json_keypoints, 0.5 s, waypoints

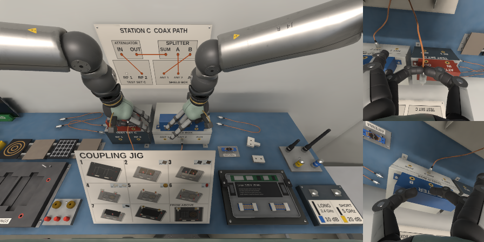R 514 -42 191, 11 8 -99, -48 88 1, 23, tips 0 -21 129, 23 103 129, 0 20 130, -23 103 129. L 490 208 214, 16 0 -99, 0 100 0, 0, tips 0 9 129, 23 -78 145, 0 -7 131, -23 -78 145. Base. Head 0 49. Camera 132 3 649, 66 0 -75, 0 -100 0
{"right": {"points": [500.0, -50.7, 310.3, 523.8, -60.5, 191.1, 503.4, -22.7, 191.7], "thumb": [0.0, -21.0, 128.8], "index": [23.0, 102.6, 129.0], "middle": [0.0, 19.6, 130.3], "ring": [-23.0, 102.8, 129.1]}, "left": {"points": [471.5, 207.4, 332.9, 490.1, 217.8, 214.3, 490.1, 197.8, 214.3], "thumb": [0.0, 9.5, 129.0], "index": [23.0, -77.8, 144.7], "middle": [0.0, -6.9, 130.8], "ring": [-23.0, -77.6, 145.1]}, "base": [0.0, 0.0, 0.000], "head": [0.001, 0.850]}

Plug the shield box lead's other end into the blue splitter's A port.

{"right": {"points": [567.9, -186.1, 315.6, 592.4, -181.4, 196.2, 556.0, -158.9, 197.3], "thumb": [0.0, -21.1, 128.7], "index": [23.0, 102.8, 128.8], "middle": [0.0, 19.5, 130.4], "ring": [-23.0, 102.7, 129.3]}, "left": {"points": [462.4, 90.9, 280.3, 483.9, 100.5, 162.2, 483.9, 80.5, 162.3], "thumb": [0.0, -0.5, 121.9], "index": [23.0, -77.8, 144.6], "middle": [0.0, 10.0, 118.9], "ring": [-23.0, -78.0, 144.7]}, "base": [0.0, -0.5, 0.000]}
